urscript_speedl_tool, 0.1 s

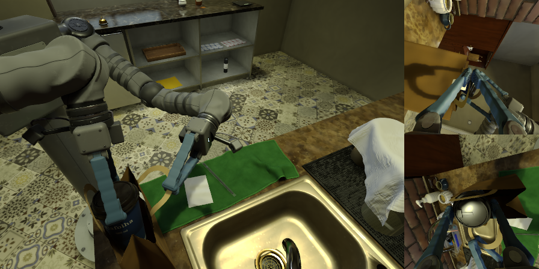R -180 374 213, 11 90 -42, -38 43 82, 91. L -73 383 247, -42 18 -89, -7 -98 -16, 1. Camera 684, -1 69 73, 100 2 0

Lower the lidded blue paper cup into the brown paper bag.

speedl(in_tool([-0.002, 0.004, 0.011, 0.00, 0.00, 0.00]), a=5) # right
rq_move(91) # right
speedl(in_tool([0.025, -0.013, -0.023, 0.00, 0.00, 0.00]), a=5) # left
rq_move(254) # left
